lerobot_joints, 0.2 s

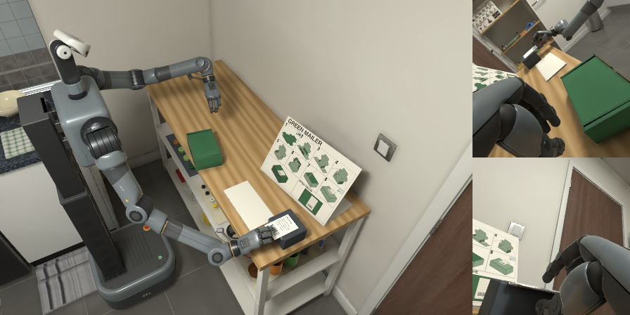R joints 3 22 35 53 -26 44 63, 525 -634 936, 92 -1 -38, 35 -39 85, 12, tips 17 25 124, 25 65 125, 6 44 75, -13 40 67. L joints 53 31 -29 72 90 -87 -62, 631 84 1029, -2 -10 -99, 12 99 -10, 15, tips 17 -31 123, 25 -63 125, 6 -63 124, -13 -40 67. Torso joints 745. Base. Camera 48 -1223 2113, 34 62 -71, 87 -49 0
{"right_j1.pos": 2.8, "right_j2.pos": 21.8, "right_j3.pos": 35.1, "right_j4.pos": 52.7, "right_j5.pos": -26.0, "right_j6.pos": 43.7, "right_j7.pos": 62.5, "right_grip.pos": 13, "right_thumb_x.pos": 17.1, "right_thumb_y.pos": 25.4, "right_thumb_z.pos": 123.6, "right_index_x.pos": 25.1, "right_index_y.pos": 64.8, "right_index_z.pos": 124.9, "right_middle_x.pos": 5.6, "right_middle_y.pos": 43.8, "right_middle_z.pos": 75.1, "right_ring_x.pos": -13.1, "right_ring_y.pos": 40.3, "right_ring_z.pos": 67.0, "left_j1.pos": 53.3, "left_j2.pos": 30.8, "left_j3.pos": -29.0, "left_j4.pos": 71.6, "left_j5.pos": 89.5, "left_j6.pos": -87.4, "left_j7.pos": -61.6, "left_grip.pos": 16, "left_thumb_x.pos": 16.9, "left_thumb_y.pos": -30.9, "left_thumb_z.pos": 123.3, "left_index_x.pos": 24.9, "left_index_y.pos": -62.5, "left_index_z.pos": 124.5, "left_middle_x.pos": 5.6, "left_middle_y.pos": -63.1, "left_middle_z.pos": 124.3, "left_ring_x.pos": -13.1, "left_ring_y.pos": -40.2, "left_ring_z.pos": 67.1, "t1.pos": 744.5, "forward.pos": 0.0, "left.pos": 0.0, "turn_left.pos": 0.0}

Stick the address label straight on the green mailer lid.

{"right_j1.pos": 2.7, "right_j2.pos": 21.7, "right_j3.pos": 35.1, "right_j4.pos": 53.0, "right_j5.pos": -26.1, "right_j6.pos": 43.3, "right_j7.pos": 62.6, "right_grip.pos": 8, "right_thumb_x.pos": 17.1, "right_thumb_y.pos": 29.7, "right_thumb_z.pos": 123.0, "right_index_x.pos": 24.6, "right_index_y.pos": 59.8, "right_index_z.pos": 123.4, "right_middle_x.pos": 5.6, "right_middle_y.pos": 43.8, "right_middle_z.pos": 73.1, "right_ring_x.pos": -13.1, "right_ring_y.pos": 40.3, "right_ring_z.pos": 65.0, "left_j1.pos": 53.3, "left_j2.pos": 30.7, "left_j3.pos": -29.0, "left_j4.pos": 71.5, "left_j5.pos": 89.6, "left_j6.pos": -87.5, "left_j7.pos": -61.6, "left_grip.pos": 16, "left_thumb_x.pos": 17.0, "left_thumb_y.pos": -31.1, "left_thumb_z.pos": 123.4, "left_index_x.pos": 25.0, "left_index_y.pos": -62.7, "left_index_z.pos": 124.6, "left_middle_x.pos": 5.6, "left_middle_y.pos": -63.3, "left_middle_z.pos": 124.4, "left_ring_x.pos": -13.1, "left_ring_y.pos": -40.7, "left_ring_z.pos": 66.9, "t1.pos": 744.5, "forward.pos": 0.1, "left.pos": 0.0, "turn_left.pos": 0.0}
